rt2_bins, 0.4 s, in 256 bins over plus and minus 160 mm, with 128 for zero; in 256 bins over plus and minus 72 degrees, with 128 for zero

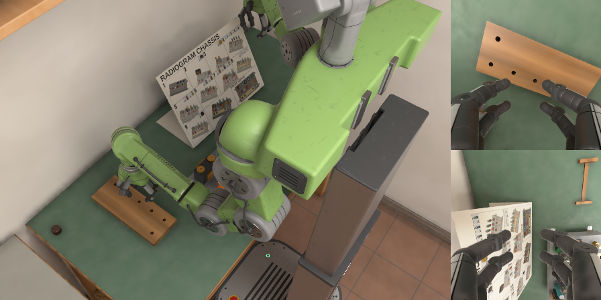R 498 -438 300, -1 0 -100, -100 4 1, 40, tips 18 -28 146, 18 28 147, -18 28 147, -18 -28 147. L 457 221 110, -1 0 -100, 94 35 -1, 44, tips 18 30 146, 18 -30 146, -18 -30 147, -18 30 147. Base. Camera -192 646 1341, 35 -47 -81, -79 -61 1

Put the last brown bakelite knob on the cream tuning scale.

0 128 129 128 128 128 128 173 128 128 128 128 128 128 128 128 128 128 128 128 128 129 128 128 128 128 166 128 128 128 128 128 128 128 128 128 128 128 128 167 145 128
